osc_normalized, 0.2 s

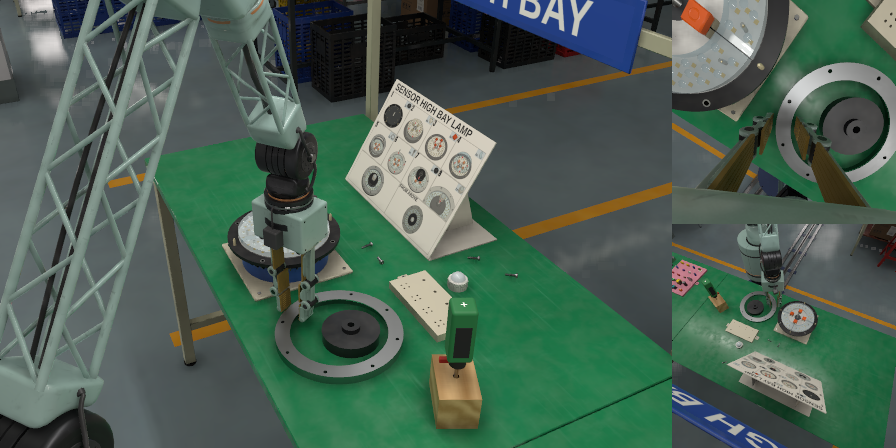R 411 -480 34, 0 0 -100, -87 -49 0, 44. Camera -592 -102 913, 76 -36 -54, -43 -90 -1

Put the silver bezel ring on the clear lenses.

[0.003, 0.001, -0.016, 0.000, 0.000, 0.000, 0.50]
